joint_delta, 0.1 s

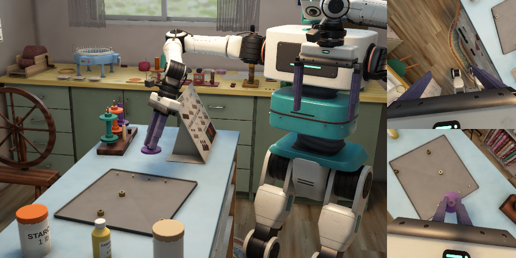R joints 104 85 -115 125 -115 71 68, 426 -406 886, 35 -13 -93, -38 -93 -1, 26. L joints 122 39 -96 103 -62 98 -116, 410 161 1101, 0 0 -100, 0 -100 0, 128. Torso joints 349. Base. Camera 1489 536 1419, -77 -55 -32, -59 81 1

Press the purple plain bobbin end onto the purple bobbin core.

R514605528528514536427474 L500500500501500500501500 B500500500
